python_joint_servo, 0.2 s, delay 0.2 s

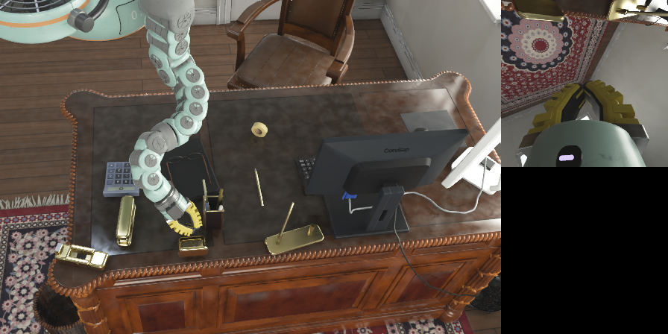R joints 94 0 -30 24 -19 -36 114, 522 -237 243, 68 14 -72, 29 85 43, 0. Torso joints 833. Camera 1015 -814 1503, -31 53 -79, 80 59 8
arm.servo_j([1.644, -0.008, -0.532, 0.427, -0.331, -0.624, 1.985])
arm.gripper.move(0.000)
torso.move(0.833)

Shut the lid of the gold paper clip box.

arm.servo_j([1.874, -0.022, -0.495, 0.357, -0.171, -0.597, 1.910])
